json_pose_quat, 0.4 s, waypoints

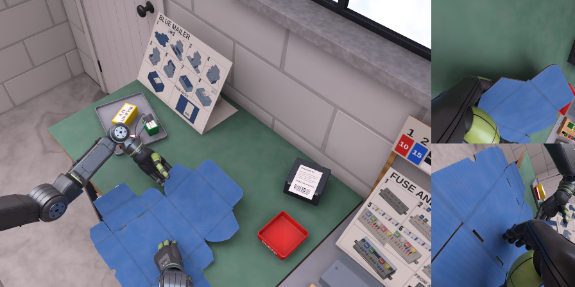R 475 -108 866, 45 1 -90, 5 100 3, 90, tips 13 -6 123, 20 99 125, 4 99 125, -12 99 122, -27 95 107. L 634 103 932, -2 -100 -10, -46 -8 88, 78, tips 15 -1 124, 22 -94 125, 4 -94 125, -12 -93 122, -27 -92 108. Base. Camera 236 -542 2012, 43 47 -77, 74 -67 0
{"right": {"position": [0.475, -0.108, 0.866], "rotation": [0.229, 0.028, 0.973, 0.010], "gripper": 0.090, "thumb": [0.013, -0.006, 0.123], "index": [0.020, 0.099, 0.125], "middle": [0.004, 0.099, 0.125], "ring": [-0.012, 0.099, 0.122], "little": [-0.027, 0.095, 0.107]}, "left": {"position": [0.634, 0.103, 0.932], "rotation": [0.655, 0.718, -0.182, 0.151], "gripper": 0.078, "thumb": [0.015, -0.001, 0.124], "index": [0.022, -0.094, 0.125], "middle": [0.004, -0.094, 0.125], "ring": [-0.012, -0.093, 0.122], "little": [-0.027, -0.092, 0.108]}, "base": [0.000, 0.000, 0.000]}

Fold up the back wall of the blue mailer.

{"right": {"position": [0.474, -0.108, 0.857], "rotation": [0.254, 0.027, 0.967, 0.005], "gripper": 0.087, "thumb": [0.019, -0.003, 0.125], "index": [0.024, 0.099, 0.125], "little": [-0.028, 0.099, 0.105]}, "left": {"position": [0.615, 0.100, 0.955], "rotation": [0.699, 0.631, -0.289, 0.173], "gripper": 0.077, "index": [0.021, -0.091, 0.126], "middle": [0.004, -0.093, 0.125], "little": [-0.028, -0.095, 0.107]}}
